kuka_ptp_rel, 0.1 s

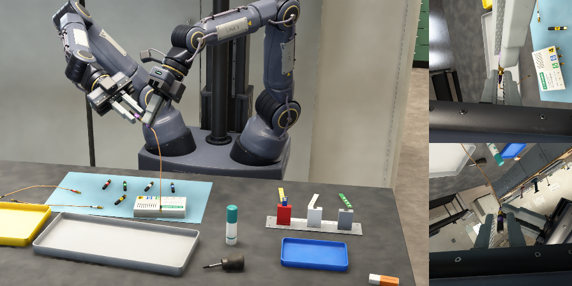R joints 57 24 73 102 25 34 -50, 517 -96 258, 47 82 -34, -69 58 43, 18. L joints -47 26 -13 82 -17 46 114, 531 -57 254, 54 -31 -78, -77 18 -61, 8. Torso joints 449. Camera 1938 412 845, -89 -19 -40, -22 98 1

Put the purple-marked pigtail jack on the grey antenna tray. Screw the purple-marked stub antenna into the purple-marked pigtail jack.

R: PTP_REL {A1 0.91, A2 1.99, A3 2.58, A4 0.08, A5 -4.68, A6 -0.68, A7 -9.06}
L: GRIP(0.0)
